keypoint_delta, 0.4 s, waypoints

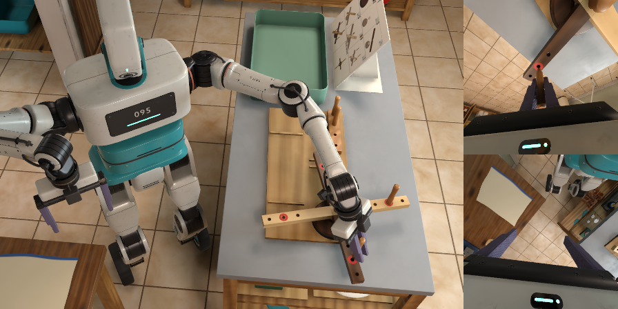R -362 1061 629, 0 100 0, 89 0 46, 128. L 377 1245 618, 34 91 -26, 61 0 79, 16. Base. Camera 2225, 1 79 61, 100 -1 0

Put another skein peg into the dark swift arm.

R500500500 L500505499490500488509500514 B500500500
